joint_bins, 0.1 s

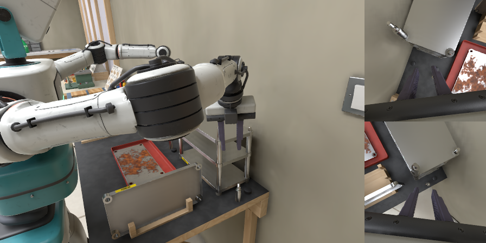R joints 106 41 -105 84 102 -71 -15, 582 -200 245, 22 19 -96, 82 -57 8, 36. L joints 107 37 -110 69 109 -73 -31, 617 240 245, 18 -16 -97, -85 -51 -7, 36. Torso joints 384. Base. Camera 192 -678 582, 39 84 -38, 89 -44 -5

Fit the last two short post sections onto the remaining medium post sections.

121 131 126 130 120 141 142 72 123 131 127 132 124 128 115 72 128 128 128 128
